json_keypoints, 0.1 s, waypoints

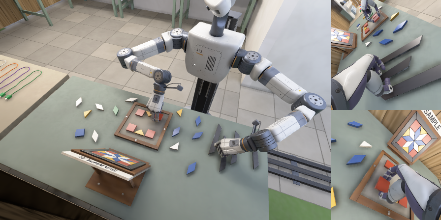R 513 -81 38, 0 -1 -100, 98 21 0, 40, tips 15 19 124, 24 73 125, 6 73 125, -10 42 56, -22 41 51. L 502 311 14, -2 6 -100, -24 97 6, 16, tips 17 -25 106, 17 -69 108, 6 -44 74, -10 -40 66, -22 -39 60. Base. Camera 972 234 786, -54 -31 -78, -53 85 3
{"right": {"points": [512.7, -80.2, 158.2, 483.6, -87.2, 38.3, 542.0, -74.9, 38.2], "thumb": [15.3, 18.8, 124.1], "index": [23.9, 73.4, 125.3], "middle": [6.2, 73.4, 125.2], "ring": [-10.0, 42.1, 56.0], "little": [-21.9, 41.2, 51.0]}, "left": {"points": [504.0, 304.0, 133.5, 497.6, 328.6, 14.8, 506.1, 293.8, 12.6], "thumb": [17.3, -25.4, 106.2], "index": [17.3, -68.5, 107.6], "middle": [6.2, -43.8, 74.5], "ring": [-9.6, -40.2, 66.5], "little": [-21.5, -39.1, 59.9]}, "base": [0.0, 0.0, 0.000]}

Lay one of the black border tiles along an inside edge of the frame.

{"right": {"points": [512.3, -81.1, 151.3, 490.4, -86.7, 31.3, 534.5, -77.0, 31.3], "thumb": [15.8, 28.7, 122.5], "index": [22.7, 67.6, 124.3], "middle": [6.1, 67.8, 123.9], "ring": [-9.6, 40.8, 57.3], "little": [-21.1, 40.4, 51.6]}, "left": {"points": [504.6, 303.4, 128.9, 498.1, 328.6, 10.3, 506.5, 293.7, 7.9], "thumb": [17.4, -25.3, 106.2], "index": [17.3, -68.7, 107.6], "middle": [6.2, -44.3, 74.3], "ring": [-9.7, -39.5, 66.2], "little": [-21.3, -38.7, 60.1]}}
